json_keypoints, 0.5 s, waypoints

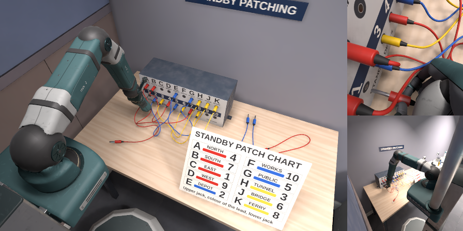R 639 126 54, 53 58 -62, -12 -67 -73, 3, tips 18 33 107, 18 57 108, 6 46 63. Base. Camera -69 -433 963, 58 30 -76, 42 -91 -5
{"arm": {"points": [575.5, 55.6, 128.7, 640.0, 133.5, 62.9, 637.2, 118.0, 45.9], "thumb": [18.4, 33.3, 106.8], "index": [18.4, 57.0, 108.4], "middle": [6.2, 45.7, 62.6]}, "base": [0.0, 0.0, 0.000]}

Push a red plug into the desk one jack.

{"arm": {"points": [589.9, 54.8, 133.1, 646.3, 130.9, 58.7, 642.5, 117.0, 44.4], "thumb": [18.9, 44.8, 101.3], "index": [21.0, 45.0, 101.5], "middle": [6.2, 45.5, 61.8]}, "base": [0.4, 0.0, -0.001]}
